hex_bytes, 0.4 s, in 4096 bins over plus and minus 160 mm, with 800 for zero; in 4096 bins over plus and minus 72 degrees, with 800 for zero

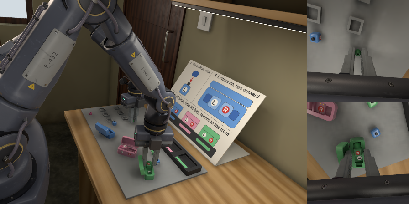R 51 482 574, 0 100 0, 99 0 15, 22. L -22 502 859, 0 100 -1, 77 0 63, 11. Base. Camera 531, 6 43 90, 99 -13 0

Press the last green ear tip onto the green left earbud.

7D06AE5227F98046F0C893156CE66F80380E7EBED3800800800
